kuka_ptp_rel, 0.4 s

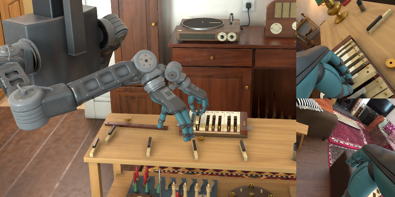R joints 82 31 -75 101 -129 87 -113, 587 -61 345, 0 0 -100, 100 0 0, 96, tips 15 -12 123, 21 106 124, 4 106 125, -13 107 122. L joints -40 8 44 128 27 -61 1, 251 547 86, -2 8 -100, -87 -49 -2, 7, tips 15 -36 124, 23 -58 125, 6 -57 125, -10 -42 56. Torso joints 394. Base. Camera 1409 -1121 1019, -60 69 -39, 76 64 -4

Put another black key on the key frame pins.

R: PTP_REL {A1 0.05, A2 -0.01, A3 0.04, A4 0.04, A5 0.07, A6 0.08, A7 0.01}
L: PTP_REL {A1 -0.38, A2 0.60, A3 -0.46, A4 -0.66, A5 0.29, A6 1.07, A7 0.75}
L: GRIP(0.0)
SET_torso({t1 -0.9})
